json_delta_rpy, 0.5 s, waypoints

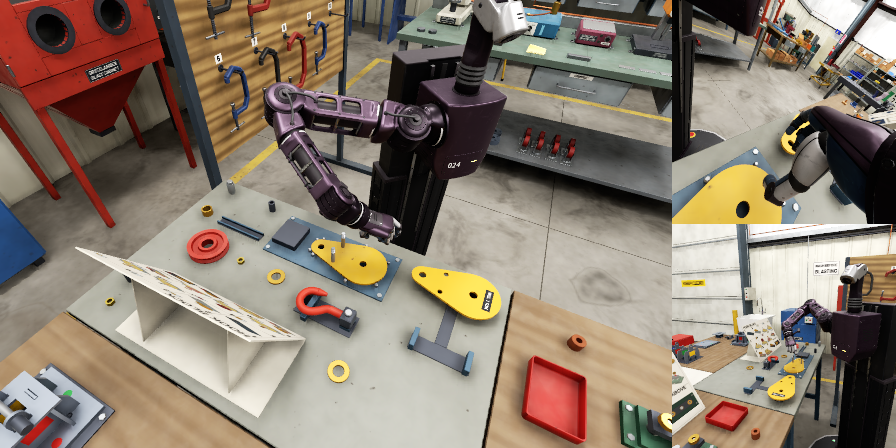R 216 -275 130, -14 21 -97, 37 92 14, 41, tips 12 3 98, 13 76 99, 5 37 62, -8 34 55, -18 33 50. Base. Camera 755 -593 787, -66 24 -71, 32 95 2

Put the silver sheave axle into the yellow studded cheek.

{"arm": {"position": {"x": 1.6, "y": 0.3, "z": -0.3}, "thumb": {"thumb_x": 0.0, "thumb_y": -0.1, "thumb_z": 0.0}, "index": {"index_x": 0.0, "index_y": 0.2, "index_z": 0.0}, "middle": {"middle_x": 0.0, "middle_y": 0.0, "middle_z": -0.4}, "ring": {"ring_x": 0.0, "ring_y": 0.0, "ring_z": -0.5}, "little": {"little_x": 0.2, "little_y": 0.0, "little_z": -0.4}}, "base": {"forward": 0.0, "left": 0.0, "turn_left": -0.2}}
